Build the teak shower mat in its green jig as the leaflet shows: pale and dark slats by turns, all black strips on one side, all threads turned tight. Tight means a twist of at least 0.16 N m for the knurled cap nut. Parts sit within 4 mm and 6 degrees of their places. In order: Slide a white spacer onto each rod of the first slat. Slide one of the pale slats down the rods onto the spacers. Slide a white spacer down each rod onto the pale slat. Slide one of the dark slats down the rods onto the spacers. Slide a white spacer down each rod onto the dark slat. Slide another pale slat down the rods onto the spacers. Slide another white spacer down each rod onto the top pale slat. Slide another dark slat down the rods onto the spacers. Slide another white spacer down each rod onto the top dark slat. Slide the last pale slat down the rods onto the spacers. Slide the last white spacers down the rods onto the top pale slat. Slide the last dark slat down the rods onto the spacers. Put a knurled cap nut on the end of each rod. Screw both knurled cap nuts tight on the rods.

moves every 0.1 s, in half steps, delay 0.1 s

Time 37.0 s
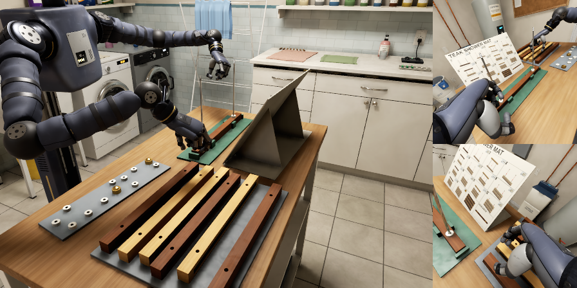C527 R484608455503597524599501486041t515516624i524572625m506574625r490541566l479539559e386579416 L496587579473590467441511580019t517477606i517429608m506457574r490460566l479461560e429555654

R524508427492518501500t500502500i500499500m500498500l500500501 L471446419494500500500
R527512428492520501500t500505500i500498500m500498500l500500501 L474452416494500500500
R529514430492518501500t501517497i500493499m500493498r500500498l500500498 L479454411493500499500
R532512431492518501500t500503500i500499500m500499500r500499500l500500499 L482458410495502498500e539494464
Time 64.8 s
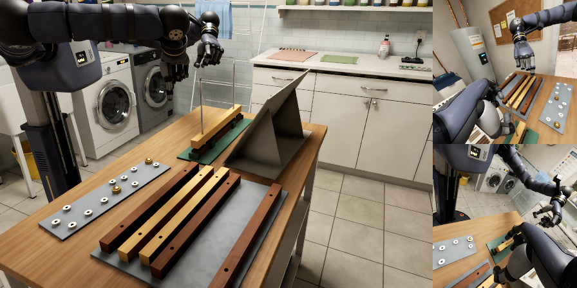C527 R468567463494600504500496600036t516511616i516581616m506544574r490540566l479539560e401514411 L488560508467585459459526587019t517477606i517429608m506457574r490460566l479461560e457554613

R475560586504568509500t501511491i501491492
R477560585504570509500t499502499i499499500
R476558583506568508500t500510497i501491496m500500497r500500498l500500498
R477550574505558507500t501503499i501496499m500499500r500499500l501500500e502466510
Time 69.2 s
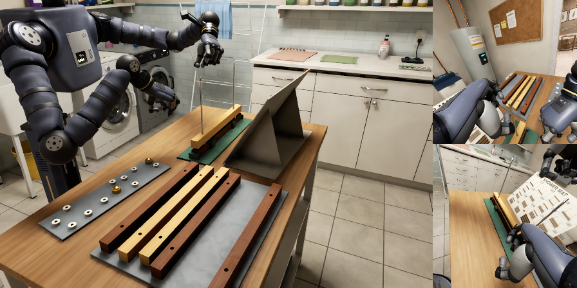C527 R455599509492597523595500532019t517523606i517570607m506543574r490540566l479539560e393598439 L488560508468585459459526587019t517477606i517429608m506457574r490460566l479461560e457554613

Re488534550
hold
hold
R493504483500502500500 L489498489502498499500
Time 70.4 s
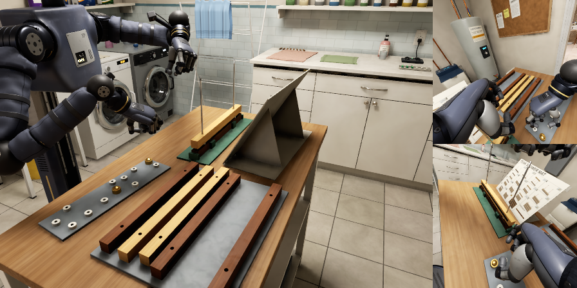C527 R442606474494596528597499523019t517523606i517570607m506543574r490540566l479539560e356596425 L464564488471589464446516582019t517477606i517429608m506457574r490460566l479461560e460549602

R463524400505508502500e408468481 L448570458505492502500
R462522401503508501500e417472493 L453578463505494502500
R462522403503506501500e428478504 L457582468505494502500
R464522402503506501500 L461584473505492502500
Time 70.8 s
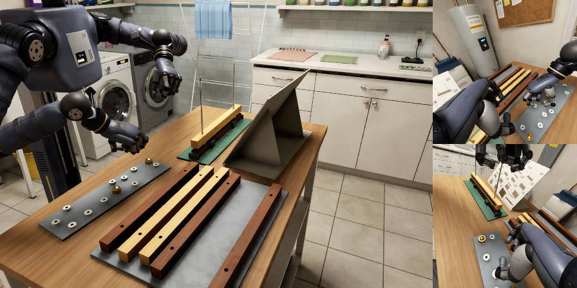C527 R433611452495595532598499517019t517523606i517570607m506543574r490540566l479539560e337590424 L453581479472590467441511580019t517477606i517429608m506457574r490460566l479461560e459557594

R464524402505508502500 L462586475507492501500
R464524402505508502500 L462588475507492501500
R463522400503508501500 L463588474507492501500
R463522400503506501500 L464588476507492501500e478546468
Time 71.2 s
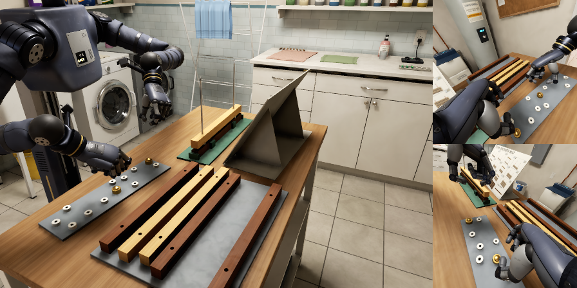C527 R425616430497593536599499511019t517523606i517570607m506543574r490540566l479539560e327587426 L445601474472591470436506577019t517477606i517429608m506457574r490460566l479461560e455569587

R463522405503506503500 L466586480508492503500e477542470
R467520414503506503500 L470576484506494504500
R471516425503506501500 L478562488505494502500
R481512447 L484544492
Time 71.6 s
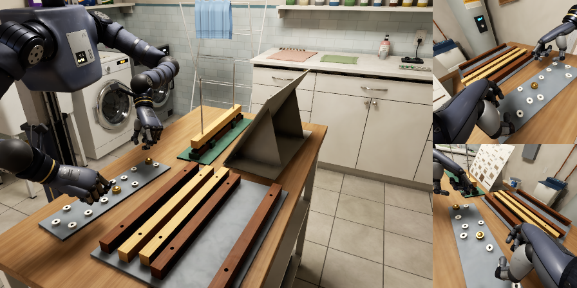C527 R418621411498592539600500507019t517523606i517570607m506543574r490540566l479539560e326586425 L438618470471592473432500573019t517477606i517429608m506457574r490460566l479461560e449577581

R490508470501502502500 L490526496502498499500
R495502487 L497512499
L500502500
hold
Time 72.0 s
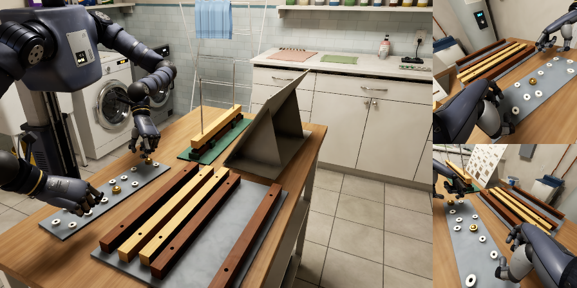C527 R416621407497592539600500506019t517523606i517570607m506543574r490540566l479539560e326585425 L437622469472592473431500573019t517477606i517429608m506457574r490460566l479461560e448580580

R500500500
hold
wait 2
R500508506 L497508497
R499518513 L491518493
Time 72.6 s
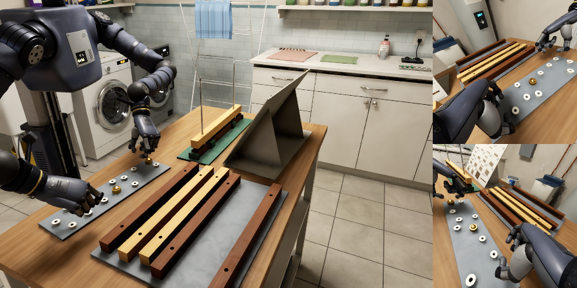C527 R416622407497592539600500506019t517523606i517570607m506543574r490540566l479539560e326586425 L437622469472592473431500573019t517477606i517429608m506457574r490460566l479461560e448580580

R498532520 L485532489
R498542522499500498500 L483542485
R498542520 L486542486e484518487
R499536513 L490538491e487514490
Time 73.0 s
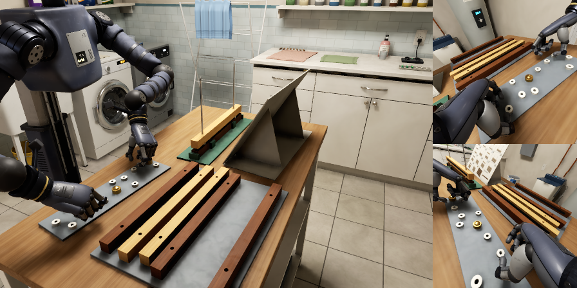C527 R416630412498592539600500506019t517523606i517570607m506543574r490540566l479539560e325589429 L433630466472592474431500573019t517477606i517429608m506457574r490460566l479461560e444584577

R499528507 L496528495e491510495
R502518504 L497518499
R501508502 L500508500
hold
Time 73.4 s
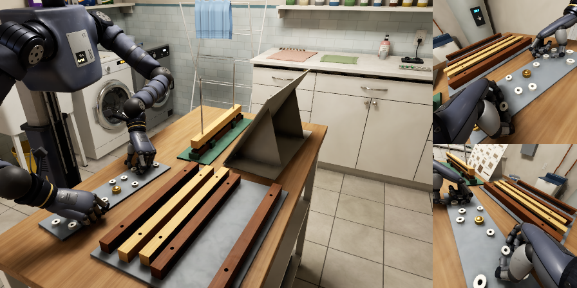C527 R416635413498592539600500506019t517523606i517570607m506543574r490540566l479539560e325590430 L433635465472592473431500573019t517477606i517429608m506457574r490460566l479461560e443586576

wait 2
Rt500504500i500496500 Lt500496500i500504500
Ri501495500 Lt500495500i500505500
Rt501504500 Li500505500
Rt501503500i501495500 Li500505500
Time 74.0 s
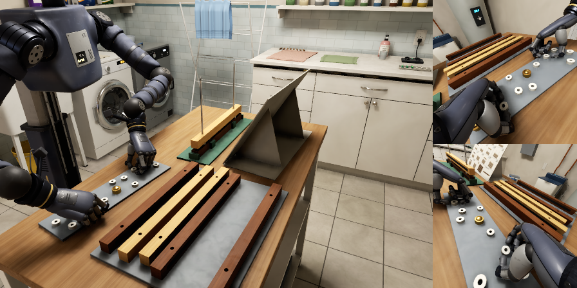C527 R416635413498592539600500506014t517526606i517566607m506543574r490540566l479539560e325590430 L433635465472592473431500573013t517473606i517433608m506457574r490460566l479461560e443586576

Ri500495500 Li500505500
R500500500t500502500i500495500 Lt501498500i501505500
Rt499503500i500495500 Lt501497500i501505500
Rt500504500i500498500 Lt500496500i501505500
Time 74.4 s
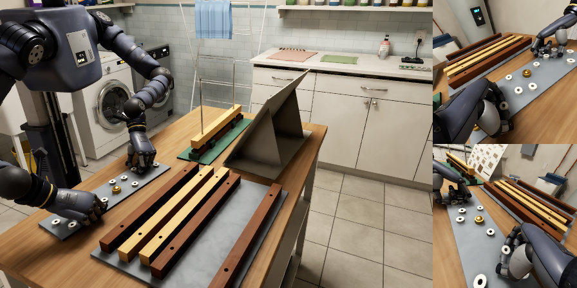C527 R416635412498592539600500506008t518529606i518561608m506543574r490540566l479539560e325590430 L433635465472592473431500573008t518471606i518439608m506457574r490460566l479461560e443586576

Rt500501499i500498499r500500499l500500499 Lt500500499i500502499
Rt500504498i501495497m500500497r500500497l500500497 Lt500497498i501504497m500500498r500500499l500500499
Rt501506497i502493496l501500497 Lt500494497i501506496m500500497r500500497l500500497
Rm500500497r500500497 Lt500493497i501507496m500500497l501500497
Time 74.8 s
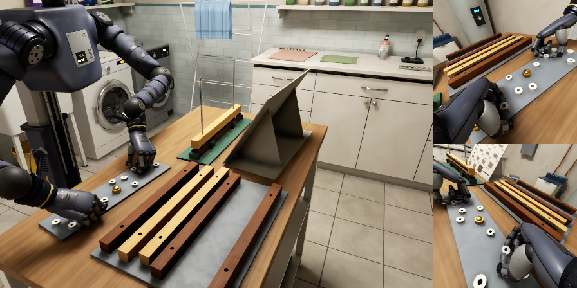C527 R416635412498592539600500506006t517531606i518561608m506543572r490540564l478539558e325590430 L433635465472592473431500573006t518470606i518440608m506457573r490460565l479461559e443586576

R500498500t501504498i501493497m500500497r500500497l501501497 L500498500t500493497i501509496m500500497r500500497
R500488500t500502499i500495498m500500497 L500484500m500500497r500500497l501499497
R501476502m500500497r500500497l500500498 L501466502m500500497
R502460506m500500497r500500497l500500498 L506448508i502510495m500500497r500500497l500500498
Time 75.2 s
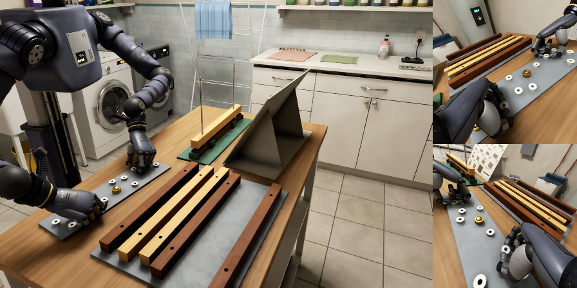C527 R416633412498592539600500506006t518531606i518561608m506543568r490540561l479540555e325590430 L433632465472592473431500573006t518469606i518439609m506457569r490460561l479460555e444584576

R506446510r500501498 L509436518501498502500m500500497r500499497l500500498
R518442523 L525430535e531464533
R531444539 L536432552500498500500m500500497r500499498l500499498e534460551
R542446550m500501499r499501499l500501499 L545434563500496500500e530460563
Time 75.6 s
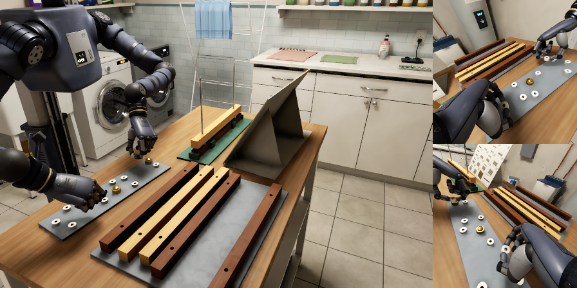C527 R419622416498592539600500506006t518531606i518561608m506543566r490541559l479540553e325587427 L437618471472592473430500572006t518469607i518439609m506457566r490459558l479460553e450577583

R546450559 L549436566500496500500m500499498r500499498e527458567
R547452561 L549438566500496500500e523458571
R548452560 L550440568m500499499r499499499l500499499e517456569
R548452558 L552440569501496502500
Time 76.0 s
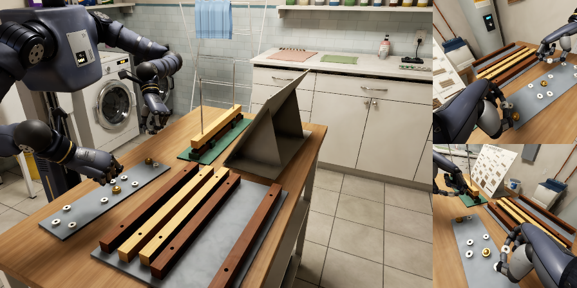C527 R429611429498592539600500506006t518531606i518561608m506544565r490542558l478541552e332586422 L447604486473592472428500569006t518469607i518439609m506456563r490458557l479459552e455568598

R546454559 L554442569
R547452561 L557446570500498500500
R548452560 L557448570500496500500
R548452558 L557448570
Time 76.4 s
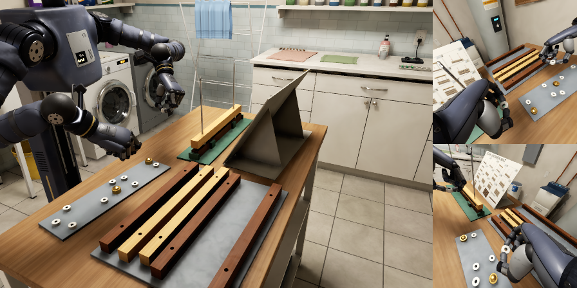C527 R439600442498592539600500506006t518531606i518561608m506544565r490542558l478541552e343582415 L460592501474592471426500567006t518469607i518439609m506455563r490458556l478458551e455560614

R546452559t500503498i501494497m500500499r500501499e571488479 L557448572500496500500
R547452561t500504498i501493497l500501499e579492487 L557450572
R548452560t500502499i501495498e586496493 L557450572501498502500
R548452560e591500501 L559450571501496502500
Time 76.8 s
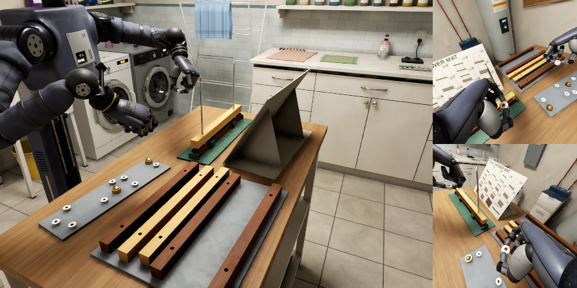C527 R450590455498592539600500506006t518531606i518561608m506544564r490542557l478542552e361580411 L473580517475592470424500565006t518469607i518439609m506455563r490458556l478458551e452552627

R548452560e596504513 L559448571
R548452558l501499501 L557448570502496499500
R546452559m500500501r500500501 L557450572
R547452561 L559454571500498500500
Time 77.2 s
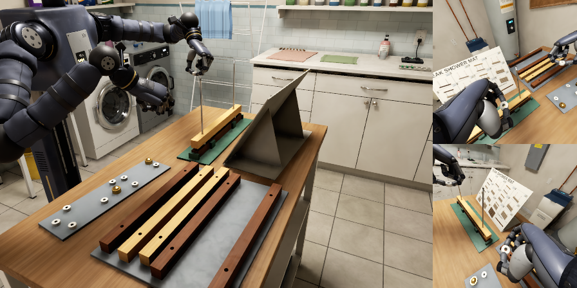C527 R461579469498592539600500506006t518531607i518561608m506544564r490543557l478541552e383580415 L485569532475592470423500563006t518469607i518439609m506455563r490458556l478458551e449546635

R548452560 L560458573e486478525
R548452560 L563466576500502500500e492480516
R546452559 L568472576500506500500e495490509
R546454559 L570480575500510500500e503494497
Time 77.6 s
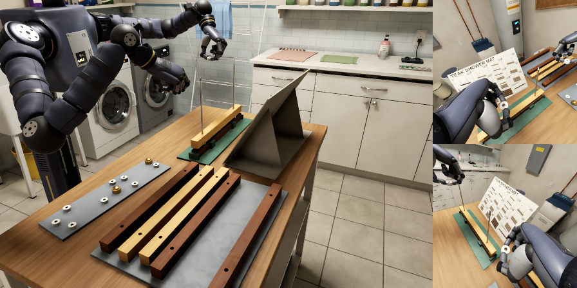C527 R472568482498592539600500506006t518531607i518561608m506544565r490542558l479541553e404576424 L500560549475592470423500564006t518469607i518439609m506455563r490458556l478458551e447542639

R550454558 L569486573502512499500e510490487
R551462550 L569492569502512499500e517488478
R553474539 L569500558500512500500
R553494517 L565510527500508500500
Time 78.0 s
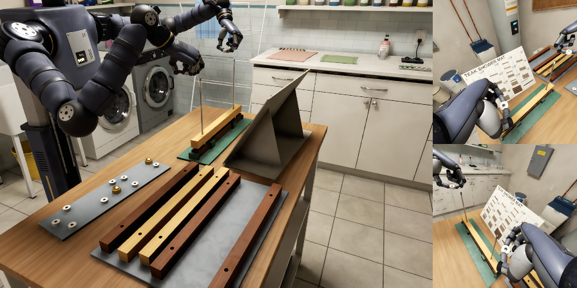C527 R483560494497592539600500506006t518531607i518561608m506544565r490542558l479541553e418570434 L515557565472592472429500570006t518469607i518439609m506455563r490458556l478458551e450540634

R549508499 L559518495502504499500
R536512492 L542518481
R520508492 L523512482
R507504497 L510504492
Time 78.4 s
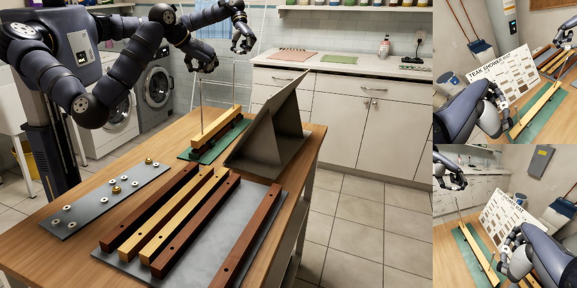C527 R492561494497592539600500506006t518531607i518561608m506544565r490542558l479541553e421569436 L526561565471592473431499573006t518469607i518439609m506455563r490458556l478458551e455539624

hold
R499500503
hold
hold
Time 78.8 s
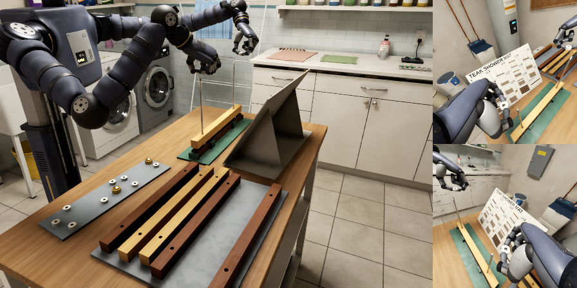C527 R493561494498592539600500506006t518531607i518561608m506544565r490542558l479541553e421569436 L527561565471592473431500573006t518469607i518439609m506455563r490458556l478458551e455539624

hold
L500500500
hold
hold
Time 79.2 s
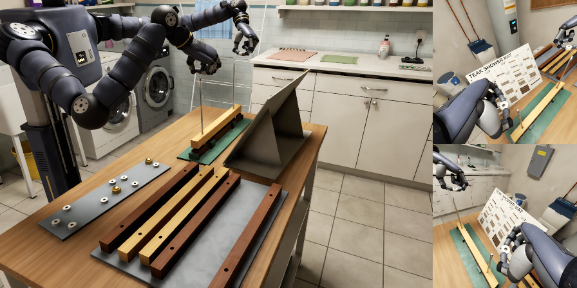C527 R493561494498592539600500506006t518531607i518561608m506544565r490542558l479541553e421569436 L527561564471592473431500573006t518469607i518439609m506455563r490458556l478458551e455539624

hold
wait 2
R499498498
hold
hold
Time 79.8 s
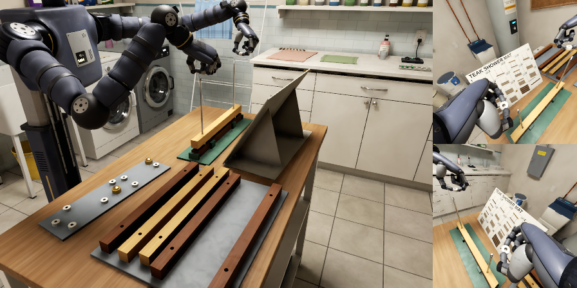C527 R493561494498592539600500506006t518531607i518561608m506544565r490542558l479541553e421569436 L527561564471592473431500573006t518469607i518439609m506455563r490458556l478458551e455539624

hold
R494504511 L488502496
R486508523 L475506491
R482510529 L468510491
R484512528 L468514491
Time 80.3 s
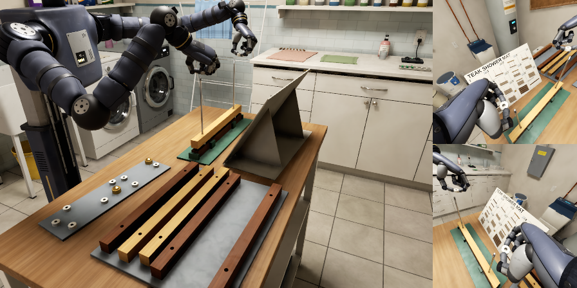C527 R491562497498592539600500506006t518531607i518561608m506544565r490542558l479541553e421571437 L524562563471592474431499572006t518469607i518439609m506455563r490458556l478458551e453542628

R490514517 L480514493
R496514506 L492514497
R500512500 L499510498
R499508498 L502508499
